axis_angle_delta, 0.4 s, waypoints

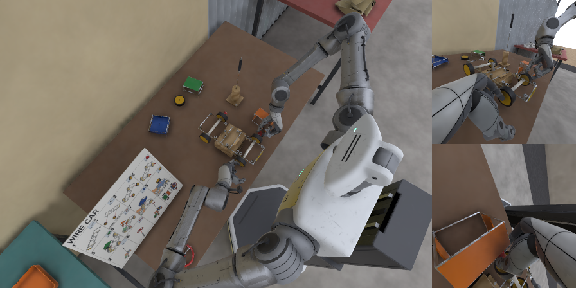R 352 -236 57, 37 59 -72, -89 0 -46, 5, tips 16 34 134, 17 64 136, 7 47 71, -11 45 63. L 327 -13 64, -40 -56 -73, -82 58 0, 39, tips 12 -13 134, 16 -88 136, 7 -47 80, -11 -43 72. Base. Camera 236 330 1204, 21 -31 -93, -81 -58 1

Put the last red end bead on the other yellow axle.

right position: 0.0 0.9 0.0; gripper: 0.0; thumb: 0.1 0.5 -0.1; index: 0.1 -0.5 -0.1; middle: 0.0 0.0 0.0; ring: 0.0 0.0 0.0
left position: 0.0 -0.1 0.0; rotation: -0.67 0.01 -0.75 0.3; gripper: 4.1; thumb: 0.0 0.0 0.0; index: 0.1 -0.4 0.0; middle: 0.0 0.0 0.0; ring: 0.0 -0.1 0.0
base: 0.0 0.0 0.0
